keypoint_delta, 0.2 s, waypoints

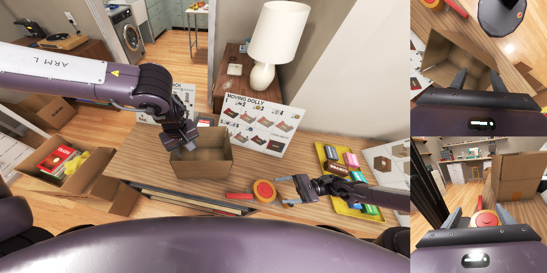R 328 620 157, -98 21 -3, -3 0 100, 80. L -71 441 256, 11 99 3, -87 11 -48, 54. Base. Head 0 54. Camera 750, 0 81 58, 100 0 0

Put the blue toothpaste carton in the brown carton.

R499500500501500500501500500 L544506495471493500477509490 B500500500 E499500
